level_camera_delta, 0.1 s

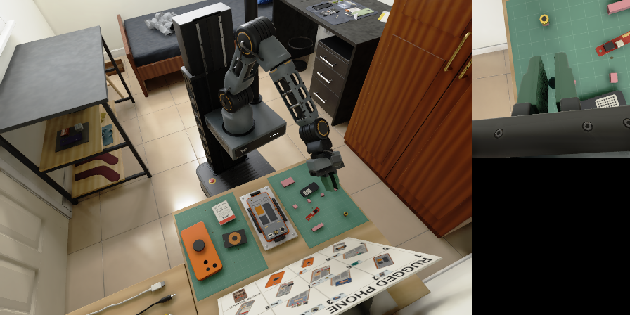R 252 690 425, 27 66 -70, -93 0 -36, 11. Base. Camera 749, -6 77 63, 100 8 0

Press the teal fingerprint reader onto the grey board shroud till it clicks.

R456498473504500502489 B500500500
